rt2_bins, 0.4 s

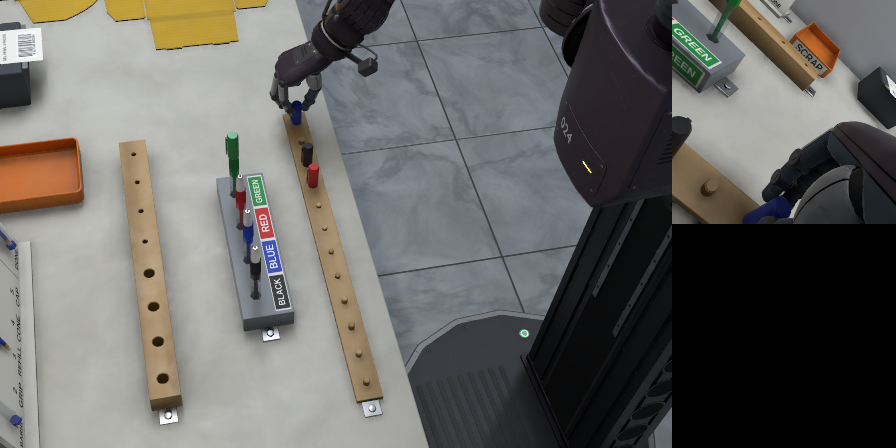R 382 -357 48, -1 0 -100, 100 -5 -1, 9, tips 12 27 104, 20 47 105, 5 50 105, -9 33 52, -18 33 47. Base. Camera 670 664 1146, -21 -57 -80, -96 27 6

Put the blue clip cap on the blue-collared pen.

0 138 147 168 128 128 128 255 128 128 128 128 128 128 128 127 128 128 128 128 128 129 127 128 128 128
